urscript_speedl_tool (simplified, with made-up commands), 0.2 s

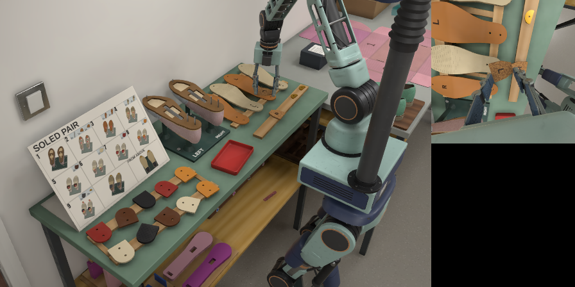R 188 897 1451, 0 100 1, 98 0 -20, 54. Base. Camera 1006, 0 62 78, 100 0 0

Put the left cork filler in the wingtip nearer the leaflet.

speedl(in_tool([-0.091, -0.165, -0.088, -0.01, -0.03, -1.49]), a=5)
rq_move(165)
set_base([0.000, 0.000, 0.00])
